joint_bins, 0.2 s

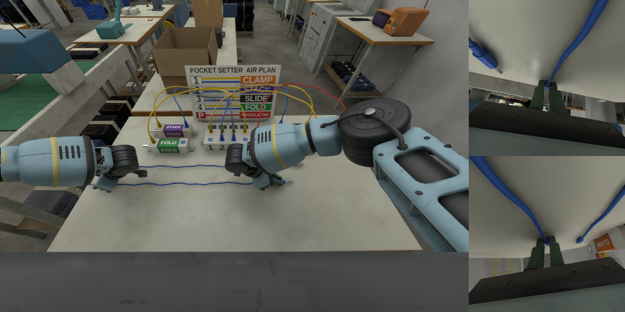R joints 110 4 -124 83 82 -103 -9, 464 -164 815, 1 -75 -67, 100 1 0, 12. L joints 112 52 -126 100 54 -94 -29, 454 479 816, -1 74 -68, -100 -2 -1, 11. Torso joints 433. Base. Head 0 52. Camera 175 0 1336, 61 0 -79, 0 -100 0

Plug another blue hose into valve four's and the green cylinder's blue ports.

135 132 133 136 133 122 130 0 135 133 131 135 132 121 126 1 128 128 128 128 128 128
